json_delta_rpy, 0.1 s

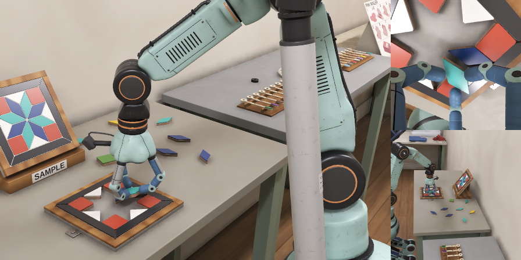R 309 214 34, 1 0 -100, 13 -99 1, 28, tips 0 -24 132, 19 10 132, -18 10 132. Base. Camera -327 895 597, 53 -75 -40, -80 -59 5

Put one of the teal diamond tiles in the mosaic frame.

{"arm": {"grip": 0.09}}
